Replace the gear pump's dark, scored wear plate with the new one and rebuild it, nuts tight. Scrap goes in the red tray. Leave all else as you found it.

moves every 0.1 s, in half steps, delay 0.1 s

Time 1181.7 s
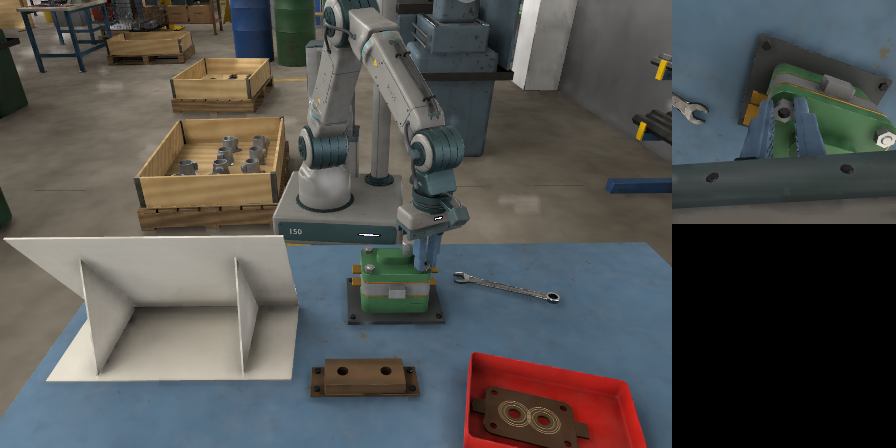C530 R540629436500600500402500479016e509529508

R497504500501618501500
R497504500500618500500
R497504500500618500500
R497502500500618500500
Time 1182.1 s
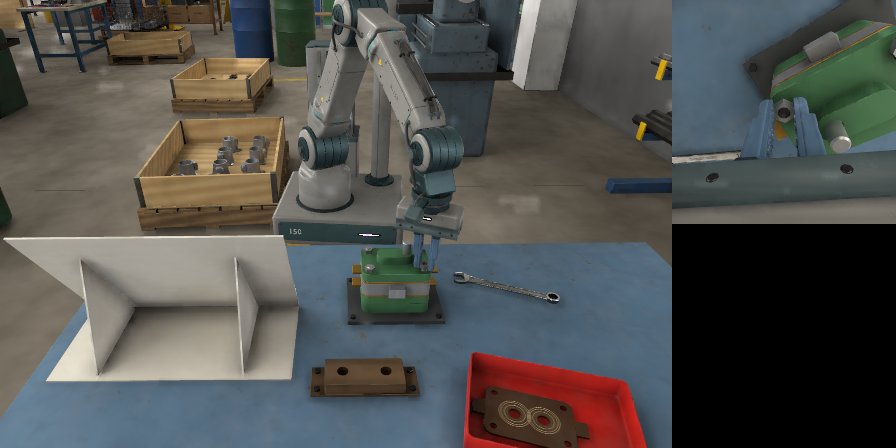C530 R539629436500600500419500558016e513530509

R497502500500618500500
R497500500500618500500
R497498500500618500500
R497498500500618500500
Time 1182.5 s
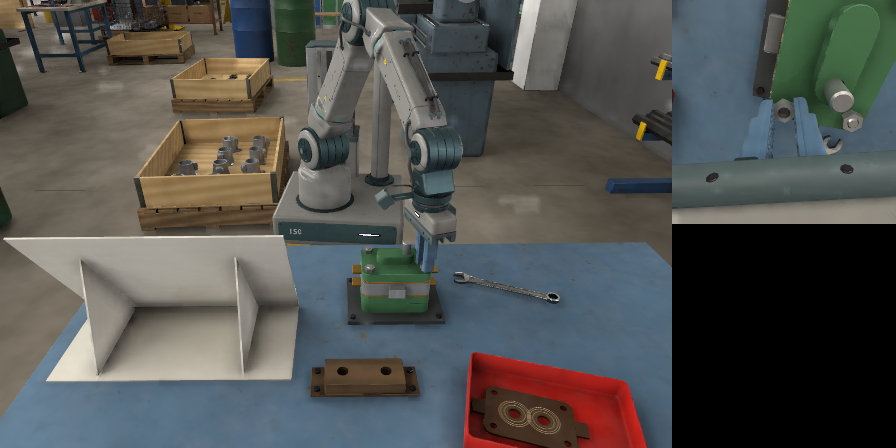C530 R539629436500600499500501600016e518530512

R497496500500616500500
R499496499500608500500e530506511
R499496499500570500500
R499496499500528500500
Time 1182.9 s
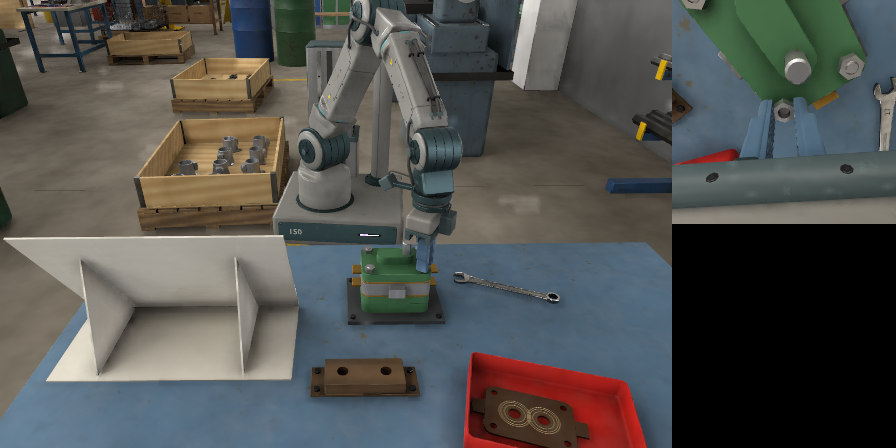C530 R539630436500600500565501576016e523531514

hold
hold
R499496499500500500510
R499496499500500500508
